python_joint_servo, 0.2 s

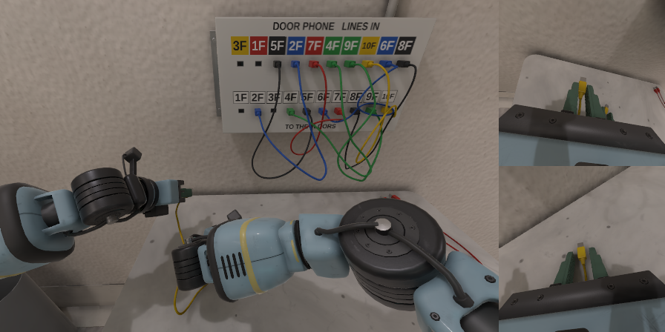R joints 123 -12 -119 71 44 -92 -56, 630 25 755, 76 -42 -50, -48 -87 0, 28. L joints 104 50 -67 112 -137 59 66, 650 184 877, 77 -28 -58, -14 -95 28, 14. Torso joints 283. Base. Head 2 31. Camera 241 3 1207, 86 3 -51, 3 -100 0
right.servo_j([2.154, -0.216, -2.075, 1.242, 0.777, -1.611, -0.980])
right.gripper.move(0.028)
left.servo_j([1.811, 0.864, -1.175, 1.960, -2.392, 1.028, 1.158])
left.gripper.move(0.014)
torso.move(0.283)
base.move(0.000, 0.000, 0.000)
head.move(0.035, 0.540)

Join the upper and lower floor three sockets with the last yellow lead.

right.servo_j([2.148, -0.219, -2.078, 1.230, 0.776, -1.605, -0.983])
left.servo_j([1.811, 0.864, -1.175, 1.957, -2.391, 1.027, 1.157])
left.gripper.move(0.000)
